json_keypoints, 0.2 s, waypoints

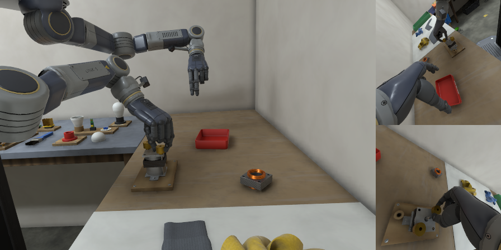R 415 179 99, 0 0 -100, 99 -12 0, 8, tips 16 31 124, 16 64 125, 6 44 72, -10 40 64, -21 40 58. L 418 526 207, 0 0 -100, -27 96 0, 96, tips 15 12 123, 24 -105 124, 6 -106 125, -10 -40 66, -21 -39 60. Base. Camera 692 -389 326, -31 91 -26, 95 30 -6
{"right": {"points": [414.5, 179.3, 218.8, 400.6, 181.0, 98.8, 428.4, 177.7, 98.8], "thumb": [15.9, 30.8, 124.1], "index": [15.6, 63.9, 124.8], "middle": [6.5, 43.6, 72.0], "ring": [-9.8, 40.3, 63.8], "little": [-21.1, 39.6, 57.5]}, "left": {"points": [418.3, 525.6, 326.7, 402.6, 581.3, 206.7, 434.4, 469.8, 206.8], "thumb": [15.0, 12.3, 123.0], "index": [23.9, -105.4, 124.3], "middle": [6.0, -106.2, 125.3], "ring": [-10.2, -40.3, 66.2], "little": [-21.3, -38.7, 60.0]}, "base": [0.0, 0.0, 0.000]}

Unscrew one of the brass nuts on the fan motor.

{"right": {"points": [415.1, 179.5, 219.3, 405.4, 176.8, 99.3, 424.7, 182.0, 99.3], "thumb": [16.9, 50.8, 116.8], "index": [18.5, 45.2, 118.0], "middle": [6.5, 43.6, 69.0], "ring": [-9.8, 40.3, 60.8], "little": [-20.6, 39.6, 55.9]}, "left": {"points": [418.2, 525.4, 326.9, 402.4, 581.2, 206.9, 434.3, 469.7, 206.9], "thumb": [15.0, 12.0, 123.1], "index": [23.1, -105.7, 124.2], "ring": [-10.2, -40.6, 66.1], "little": [-21.3, -39.0, 60.7]}, "base": [0.0, -0.1, 0.000]}
